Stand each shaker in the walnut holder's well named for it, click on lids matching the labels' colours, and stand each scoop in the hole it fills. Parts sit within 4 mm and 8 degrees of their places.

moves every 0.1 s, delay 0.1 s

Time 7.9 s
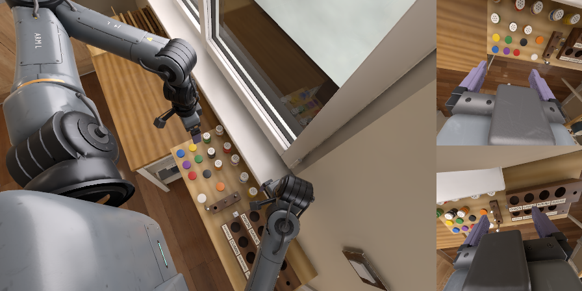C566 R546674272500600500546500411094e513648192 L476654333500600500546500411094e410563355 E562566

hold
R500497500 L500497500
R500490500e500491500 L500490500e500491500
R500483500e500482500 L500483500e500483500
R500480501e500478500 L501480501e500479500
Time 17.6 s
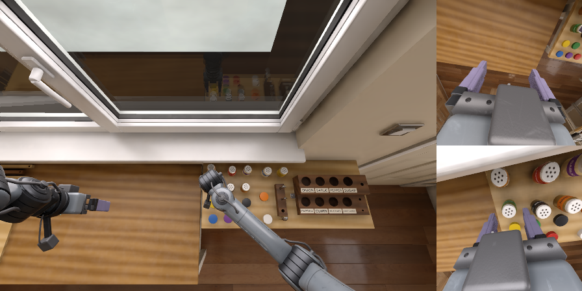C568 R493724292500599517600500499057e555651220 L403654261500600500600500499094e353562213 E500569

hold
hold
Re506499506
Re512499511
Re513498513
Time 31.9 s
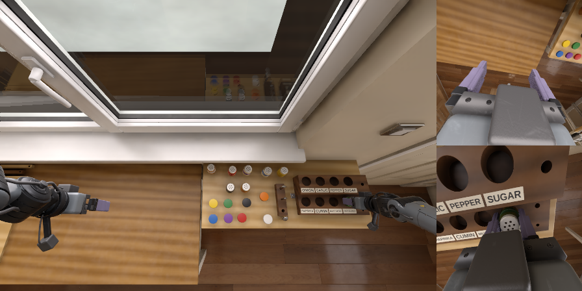C568 R654737271500599517600501499040e635599232 L403653261500600500600500499094e353562213 E500569

hold
hold
hold
hold
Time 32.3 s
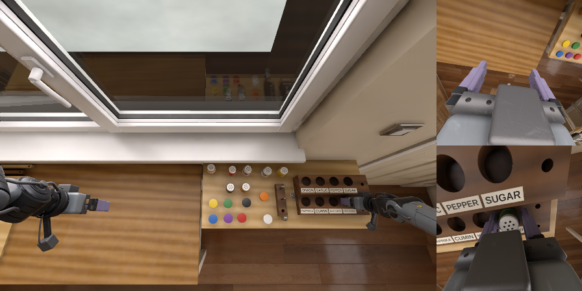C568 R654737271500599517600500499052e635599232 L403653261500600500600500499094e353562213 E500569

hold
R498481500
R494463501500500500505
R480459505
R459466507
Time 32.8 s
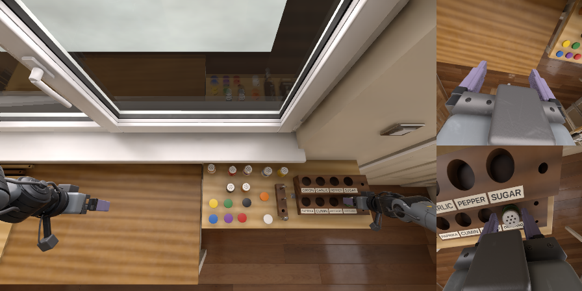C568 R653729271500599517600500499052e639592228 L403653261500600500600500499094e353562213 E500569

R445478510501499500500e505484495
R440489511e499495507
R437495512501500501500
R437497512502500501500
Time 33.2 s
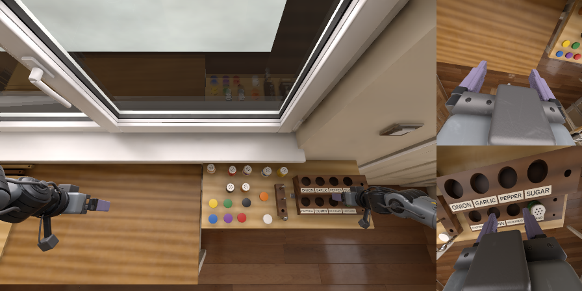C568 R632718275501598518600500500057e642584226 L403654261500600500600500499094e353562213 E500569

R437498511502500500500
R438498511502500500500
R438498512503500500500e487514525
R438498511e484515529
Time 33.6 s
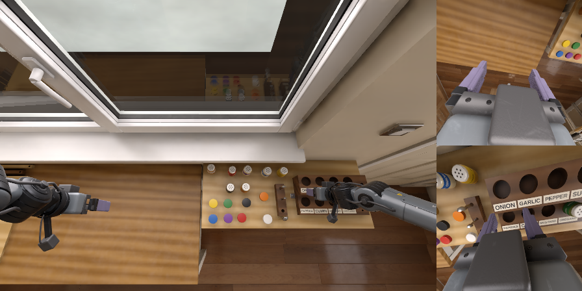C568 R600717281500598522600500499057e637591236 L403654261500600500600500499094e353563213 E500569

R438497512502500500500e480518529
R438497512503500500500e477519529
R438498511503500500500e473521530
R438498511503500500500e469522530
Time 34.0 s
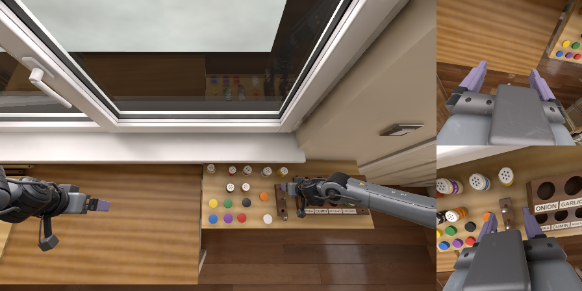C568 R573716286500597526600500499057e626600249 L403654261500600500600500499094e353563213 E500569

R438497512e464522530
R438497512502500500500e460522528
R438498512503500500500e457522526
R439498511502500500500e453521523
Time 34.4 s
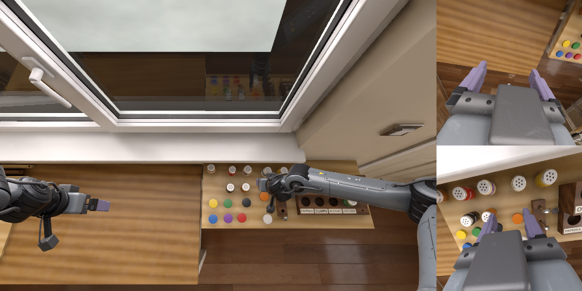C568 R545715292500596529600500499057e609610262 L403654261500600500600500499094e353563213 E500569

R438497511502500500500e450520520
R438497511502500500500e447518517
R438498511502500500500e445516514
R439499511e444514510
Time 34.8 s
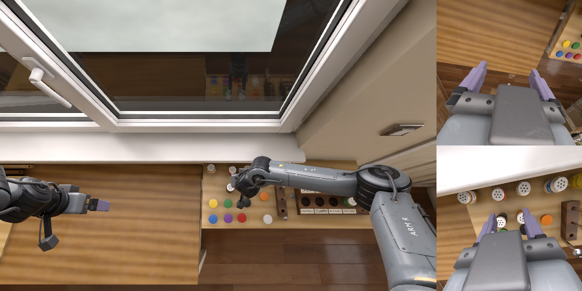C568 R517714297500595532600500499057e585618270 L403654261500600500600500499094e353563213 E500569

R443505510501500500500e445511506
R449511508501500500500e449509502
R466515506e464506499
R483515503
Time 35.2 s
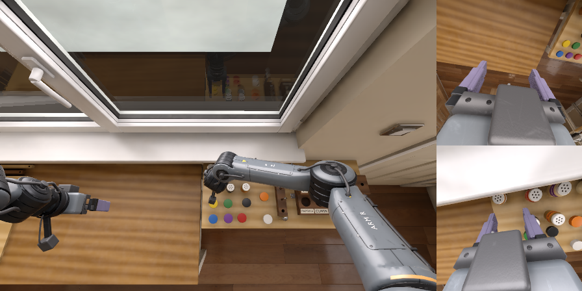C568 R493717301500594534600500499057e563622271 L402653261500600500600500499094e353562213 E500569

R496512501
R499507500
R500503500
hold
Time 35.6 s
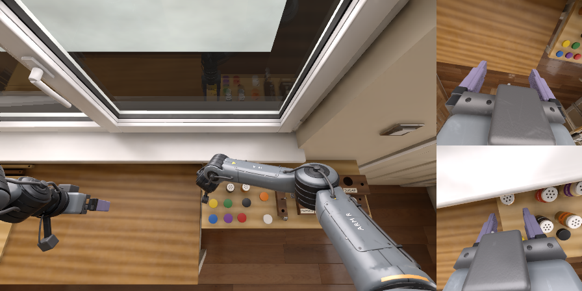C568 R491721302500594534600500499057e561623270 L403654261500600500600500499094e353562213 E500569

hold
hold
R500506504510500500500
R500512507519500500500
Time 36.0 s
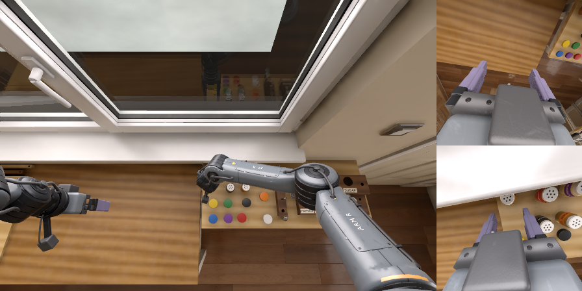C568 R491722302500593536600500499057e561623270 L403654261500600500600500499094e353562213 E500569

R500517508520500500500
R500520514518500500500e479499499
R500522518512500501500
R500522518
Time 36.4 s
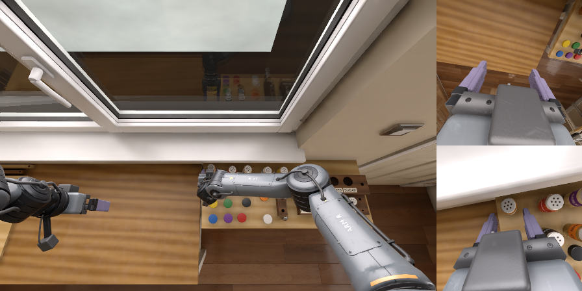C568 R491730307501580560600500499057e553624269 L403654261500600500600500499094e353562213 E500569

R501520515
R500515512500499500472
R500508507
R500502502
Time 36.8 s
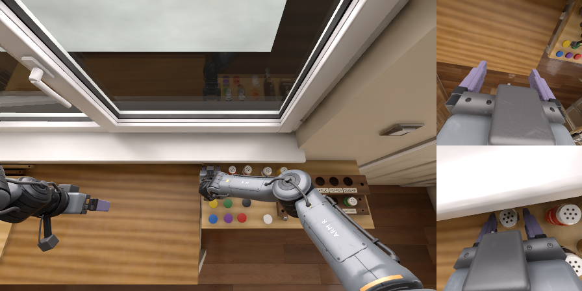C568 R491738313500579561600500500057e548626266 L403654261500600500600500499094e353562213 E500569

hold
hold
hold
hold
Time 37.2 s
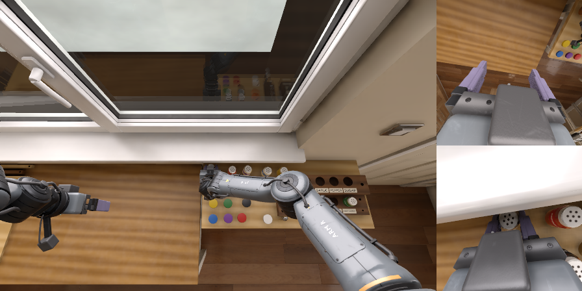C568 R491738314500579561600500500040e548626266 L403654261500600500600500499094e353562213 E500569

hold
R500487491
R500473481e520489514
R501464478e524488514
R504461479e528490511
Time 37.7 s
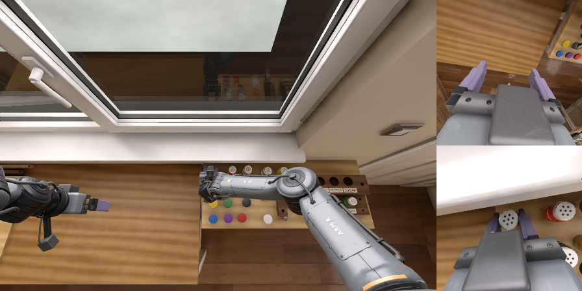C568 R491732309500579561600500500040e553624269 L403654261500600500600500499094e353562213 E500569

R520460487e539487511
R538463495e549483510
R553473499e552478509
R560486497e550474507
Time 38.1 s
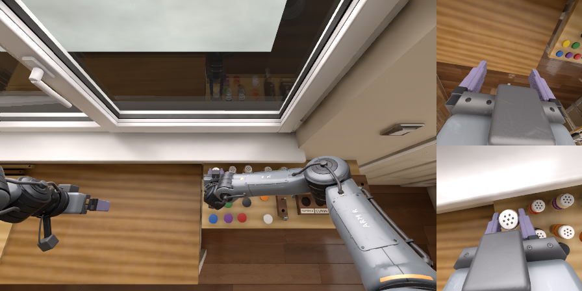C568 R503713303500579561600501500040e576615275 L403654261500600500600500499094e353562213 E500569

R564494496e549473502
R564496497e548473497
R564497497e548476490
R563497497e550480482
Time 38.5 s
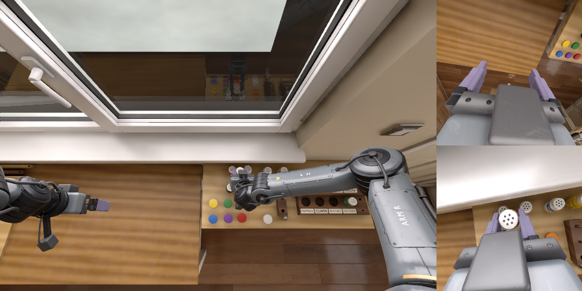C568 R531710302500579561600500500040e598603273 L403654261500600500600500499094e353562213 E500569

R563497497e551486473
R563496497e552489464
R563497497e551491455
R563497497e547493448
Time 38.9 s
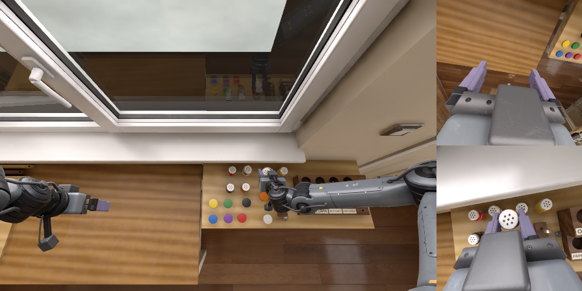C568 R559709300500579561600500500040e621597258 L403654261500600500600500499094e353562213 E500569

R563496497e541492445
R564496497e533487450
R564496498e525484458
R563496498e520483464
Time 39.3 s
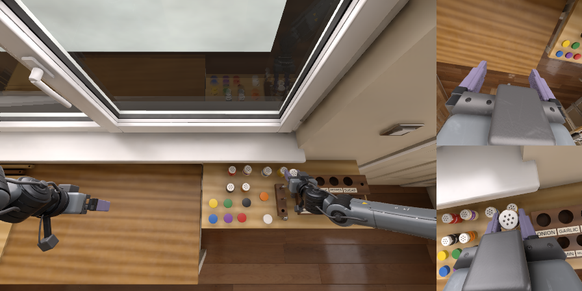C568 R587708299500579561600500500040e637592236 L403654261500600500600500499094e353562213 E500569

R563497497
R563497497
R563496497
R563496497
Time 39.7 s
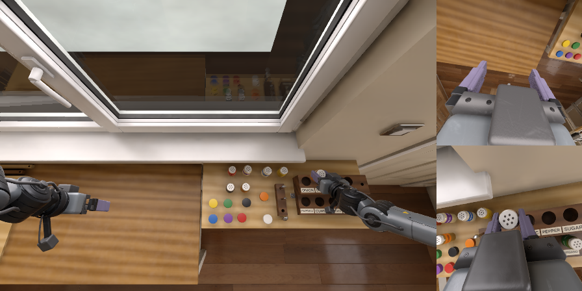C568 R615706297500579561600500500040e642584224 L403654261500600500600500499094e353562213 E500569

R563498497
R562501497
R556511497500501499500
R547520498e494515515
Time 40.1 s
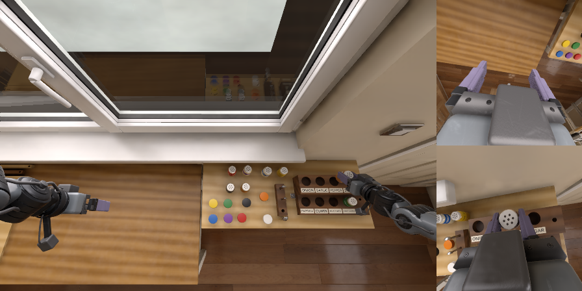C568 R643706296500579561600500500040e643583221 L403654261500600500600500499094e353562213 E500569

R528523498
R512519500
R503515499
R501509500
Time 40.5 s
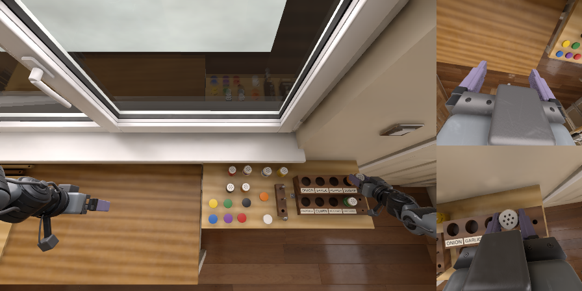C568 R654715295501579561600500499040e640591226 L403654261500600500600500499094e353562213 E500569

hold
hold
hold
R500509500501500500500
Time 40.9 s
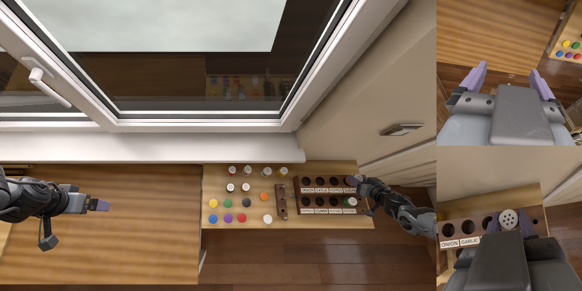C568 R654717295501579561600500499040e640592227 L403654261500600500600500499094e353562213 E500569

R500518499502500500500
R498521499
R499518499501500500512
R500510500
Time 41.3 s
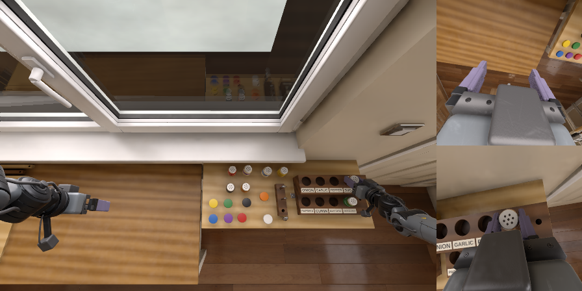C568 R654725295500578563600500499040e635600229 L403654261500600500600500499094e353562213 E500569

hold
hold
hold
hold
R499482500
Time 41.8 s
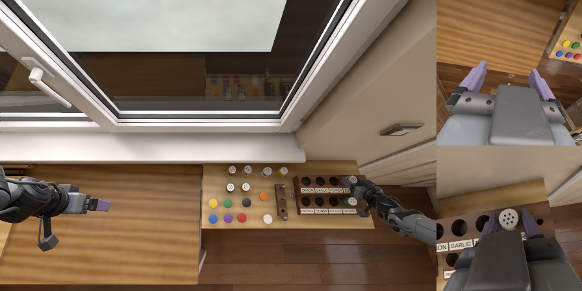C568 R654725295500578563600500499052e635601230 L403654261500600500600500499094e353562213 E500569

R495466500500500500505
R479467499498500500500
R456478498497500501500
R441490498495500501500e504485500
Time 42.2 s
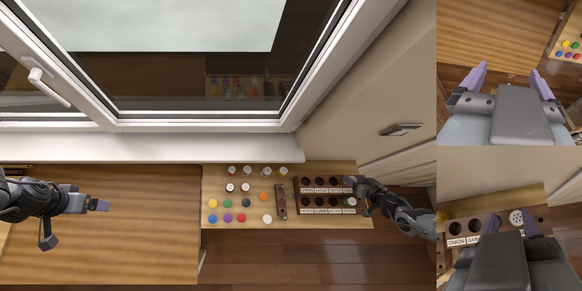C568 R647714294501579562600500499052e640590225 L403654261500600500600500499094e353562213 E500569

R438499497493499500500
R437503498492499500500
R437505496491500500500
R437503497490500500500
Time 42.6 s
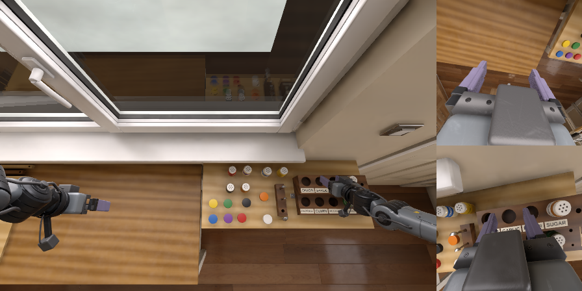C568 R616714293500586551600500499057e640587228 L403654261500600500600500499094e353562213 E500569

R437503496489500500500e489509526
R438503496488500500500e485511532
R437503496488500500500e481514535
R437503496488500500500e475517538
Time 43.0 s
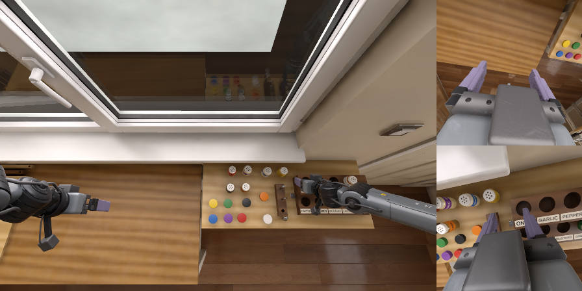C568 R588715291500593536600500500057e634592241 L403654261500600500600500499094e353562213 E500569

R437503496488500500500e469518541
R437502496488500500500e463519541
R437503495488500500500e458521539
R437503495489501500500e454521536
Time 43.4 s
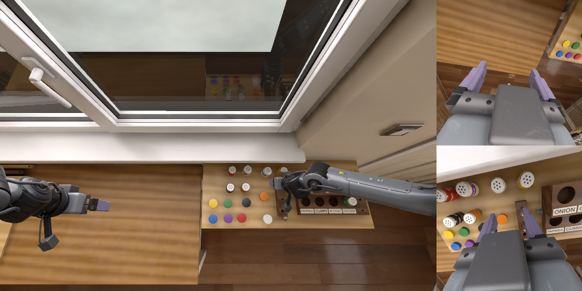C568 R560716290500598519600500500057e618601259 L403654261500600500600500499094e353563213 E500569

R437503495489501500500e449520533
R437502496490500500500e446519529
R438503496492500500500e445517523
R442507496494500500500e446516517
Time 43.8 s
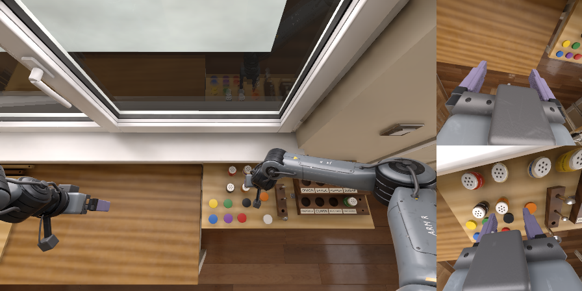C568 R532717288500600505600500499057e595609271 L403654261500600500600500499094e353562213 E500569

R448511498495500500500
R464513498
R481513498499500500500
R493511500
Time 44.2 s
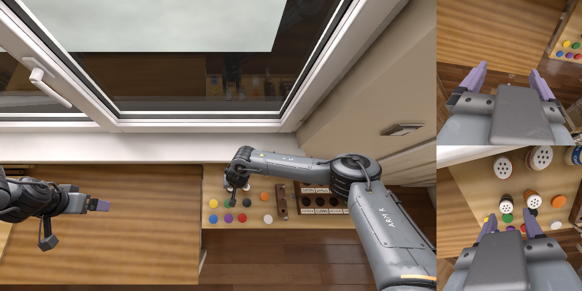C568 R515722287500600500600500499057e578615274 L403654261500600500600500499094e353562213 E500569

R497507501
hold
hold
R501500500
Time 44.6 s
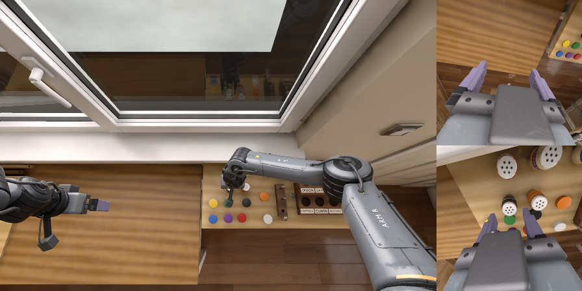C568 R514724287500600500600500499057e577616274 L403654261500600500600500499094e353562213 E500569

hold
hold
hold
R500518500
R500536500
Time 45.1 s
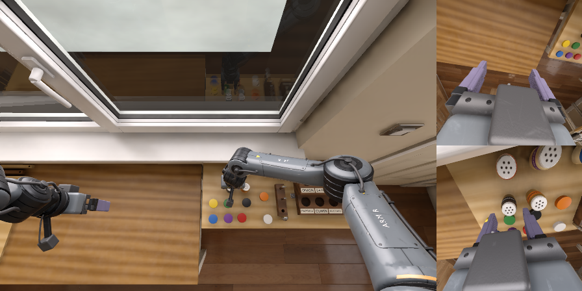C568 R514725287500600500600500499057e576618273 L403654261500600500600500499094e353562213 E500569

R500538498e483514492
R499529500
R500516502
hold
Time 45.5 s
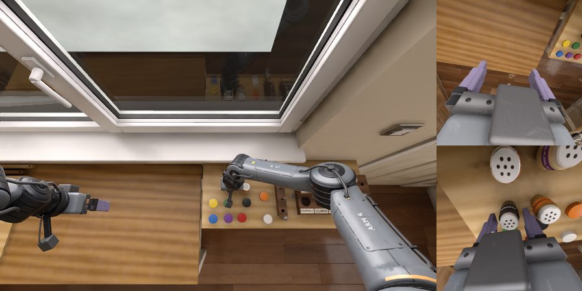C568 R514739287500600500600500499057e570622270 L403654261500600500600500499094e353562213 E500569

hold
R500500500500500500472
hold
hold
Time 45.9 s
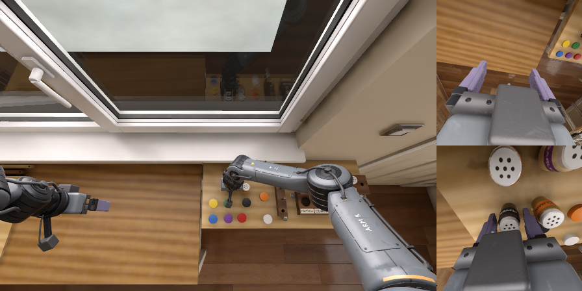C568 R515740287500600500600500499057e570623270 L403654261500600500600500499094e353562213 E500569

hold
hold
hold
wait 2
R500481500
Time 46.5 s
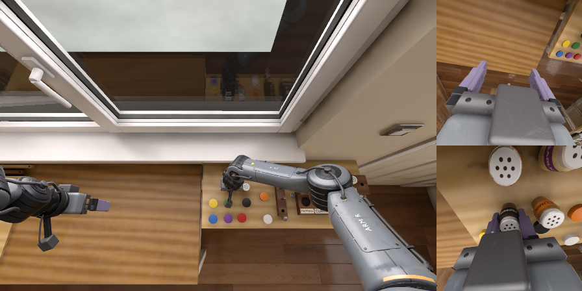C568 R515740287500600500600500499040e570623270 L403654261500600500600500499094e353562213 E500569

R501462500
R506449502e525477513
R512446501e528474513
R530456502e538476505
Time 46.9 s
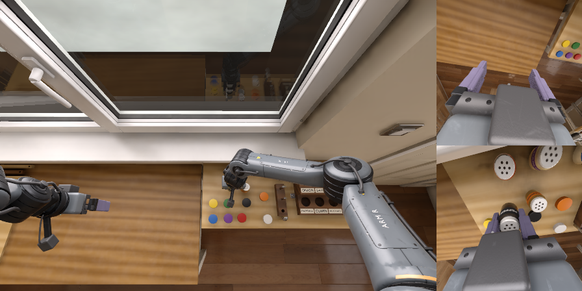C568 R517720287500600501600500499040e581614274 L403654261500600500600500499094e353562213 E500569

R548471503e548478496
R559484503e551480489
R561493504e550481484
R561497503
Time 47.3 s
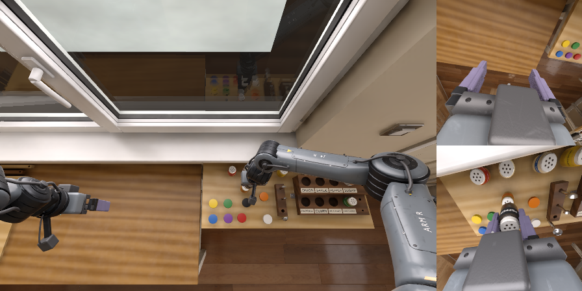C568 R541711289500600500600500499040e602605270 L403654261500600500600500499094e353562213 E500569

R562497503
R562498503
R561498503e535481476
R561498504
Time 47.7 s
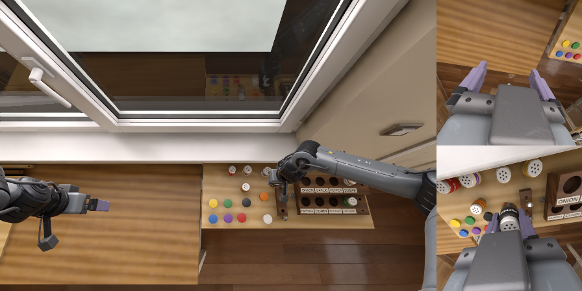C568 R568710290500600500600500499040e620597259 L403654261500600500600500499094e353562213 E500569

R562497504
R562497503
R562498503
R561498504e516486481
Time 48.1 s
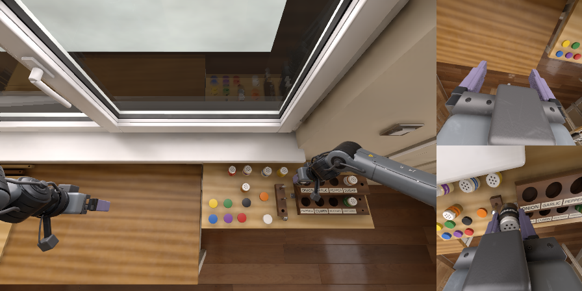C568 R596709291500600500600500499040e631591247 L403654261500600500600500499094e353562213 E500569

R561498503e513486484
R561498504
R561501503
R555509503
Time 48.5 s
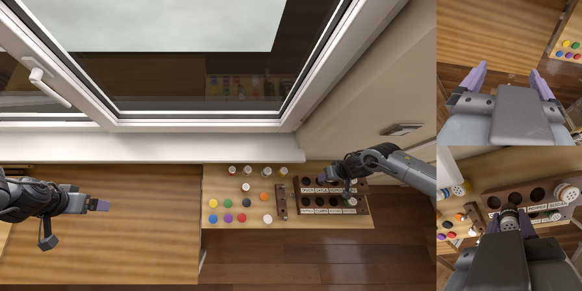C568 R623709292500600500600500499040e636587241 L403654261500600500600500499094e353562213 E500569

R546517503
R529520502
R513517501
R504512500
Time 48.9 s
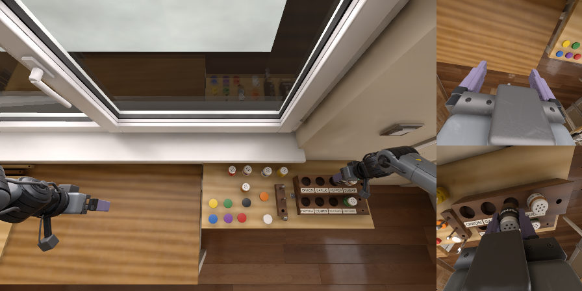C568 R637717293500600500600500499040e633591243 L403654261500600500600500499094e353562213 E500569

R501507500
R500503500
hold
R500500500
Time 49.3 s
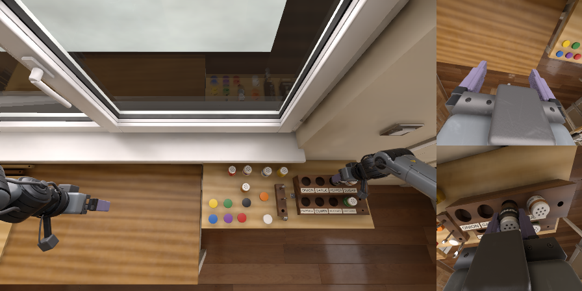C568 R637719293500600500600500499040e633593244 L403654261500600500600500499094e353562213 E500569

hold
R500501500
R500509500
R500518499
R499520499e490512509
R500517500500499500511
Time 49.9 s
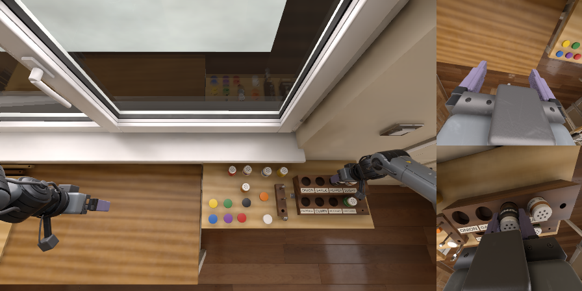C568 R637724293500600500600500499040e629597246 L403654261500600500600500499094e353562213 E500569

R500510500
hold
hold
hold
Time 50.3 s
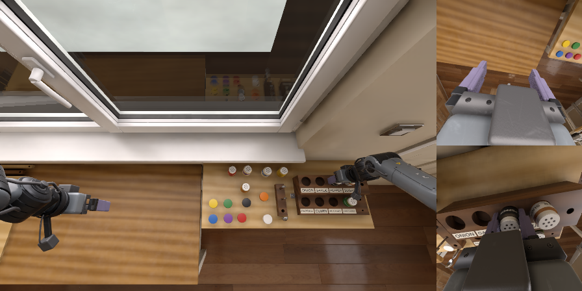C568 R637728293500600500600500500041e628599248 L403654261500600500600500499094e353562213 E500569

hold
hold
hold
R499483500
R496465501501499500505
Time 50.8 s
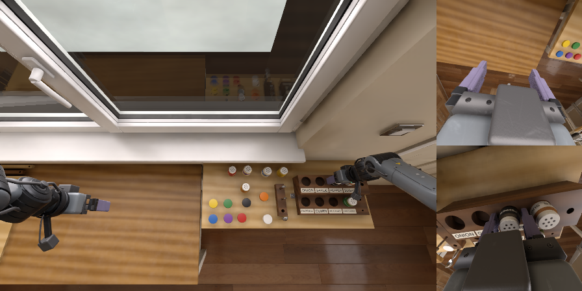C568 R637727293500600500600500500051e630597246 L403654261500600500600500499094e353562213 E500569

R485457503502496501500
R467459503504491502500
R453467505508482503500
R445476506512475505500
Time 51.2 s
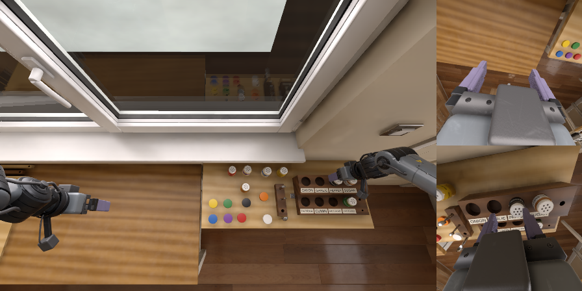C568 R627709294498600505599501511056e638585238 L403654261500600500600500499094e353562213 E500569

R440482507514471506500e507489489
R440486507514470506500
R443491506512475505500
R450498503509481504500
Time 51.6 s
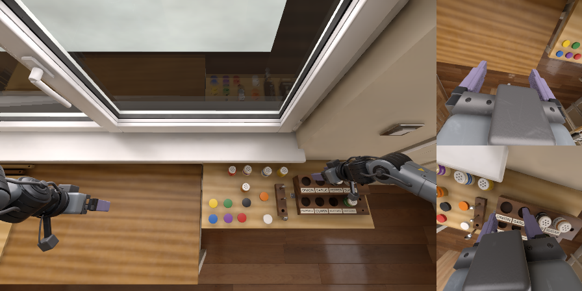C568 R602701297484596522586502552056e639583235 L403654261500600500600500499094e353562213 E500569

R465504503506489503500
R482508502503495501500
R493508501
R497506500
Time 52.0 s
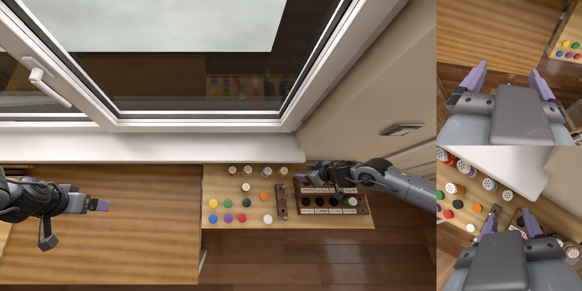C568 R588703298478594526577500564056e638586238 L403654261500600500600500499094e353562213 E500569

R500503500
hold
hold
hold
